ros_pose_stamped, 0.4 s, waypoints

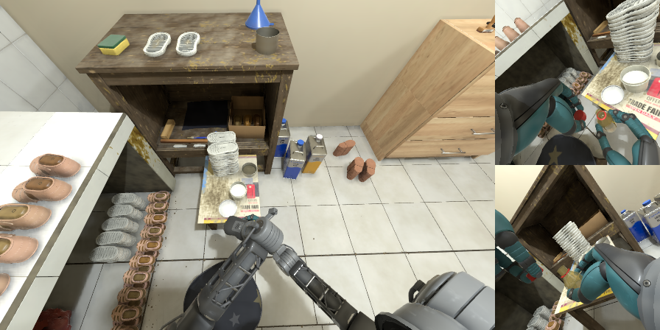R 388 -102 393, 61 76 -22, 78 -62 6, 32, tips 17 23 125, 20 71 126, 4 70 125, -12 67 121. L 370 -68 472, 0 0 -100, -78 -63 0, 16, tips 15 -32 124, 24 -63 125, 6 -61 125, -10 -43 56. Base. Camera 221 -32 1176, 47 -25 -85, -46 -89 0
right_pose: {position: {x: 0.3877, y: -0.1018, z: 0.3934}, orientation: {x: -0.694, y: -0.359, z: -0.571, w: 0.250}}
right_gripper: {position: 0.0319}
right_thumb: {thumb_x: 0.0172, thumb_y: 0.0233, thumb_z: 0.1246}
right_index: {index_x: 0.0199, index_y: 0.0707, index_z: 0.1257}
right_middle: {middle_x: 0.0039, middle_y: 0.0696, middle_z: 0.1253}
right_ring: {ring_x: -0.0123, ring_y: 0.0671, ring_z: 0.1209}
left_pose: {position: {x: 0.3699, y: -0.0675, z: 0.4720}, orientation: {x: 0.903, y: -0.429, z: -0.001, w: 0.002}}
left_gripper: {position: 0.0156}
left_thumb: {thumb_x: 0.0152, thumb_y: -0.0316, thumb_z: 0.1240}
left_index: {index_x: 0.0241, index_y: -0.0633, index_z: 0.1253}
left_middle: {middle_x: 0.0056, middle_y: -0.0611, middle_z: 0.1246}
left_ring: {ring_x: -0.0100, ring_y: -0.0429, ring_z: 0.0558}
base: {forward: 0.0000, left: 0.0000, turn_left: 0.000}

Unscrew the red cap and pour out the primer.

right_pose: {position: {x: 0.4580, y: -0.1692, z: 0.3981}, orientation: {x: -0.751, y: -0.293, z: -0.577, w: 0.134}}
right_gripper: {position: 0.0173}
right_thumb: {thumb_x: 0.0187, thumb_y: 0.0573, thumb_z: 0.1125}
right_index: {index_x: 0.0202, index_y: 0.0502, index_z: 0.1196}
right_middle: {middle_x: 0.0043, middle_y: 0.0587, middle_z: 0.1213}
right_ring: {ring_x: -0.0120, ring_y: 0.0641, ring_z: 0.1203}
left_pose: {position: {x: 0.3698, y: -0.0680, z: 0.4803}, orientation: {x: 0.903, y: -0.429, z: -0.003, w: 0.002}}
left_gripper: {position: 0.0007}
left_thumb: {thumb_x: 0.0162, thumb_y: -0.0432, thumb_z: 0.1205}
left_index: {index_x: 0.0222, index_y: -0.0547, index_z: 0.1223}
left_middle: {middle_x: 0.0058, middle_y: -0.0577, middle_z: 0.1233}
left_ring: {ring_x: -0.0100, ring_y: -0.0425, ring_z: 0.0560}
base: {forward: 0.0001, left: 0.0001, turn_left: 0.000}
